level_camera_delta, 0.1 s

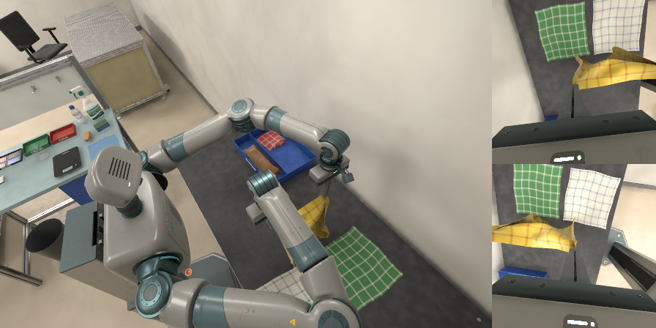R -17 818 392, 5 100 3, -86 6 -50, 2. L 180 817 507, 0 100 0, -86 0 -51, 2. Base. Camera 1150, -10 77 63, 99 13 0

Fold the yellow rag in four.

R487512514500500500498 L489512516500500500498
